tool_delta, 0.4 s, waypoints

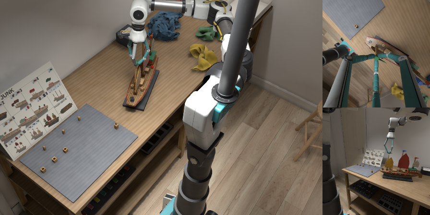R -67 1229 1342, -4 100 -6, 26 7 96, 11, tips 0 -10 199, 11 6 199, -11 6 199. Base. Camera 1524, 3 76 65, 100 -5 0

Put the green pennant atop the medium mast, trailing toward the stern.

R500501510500500500489t500502499i492498497m508499498 B500501500
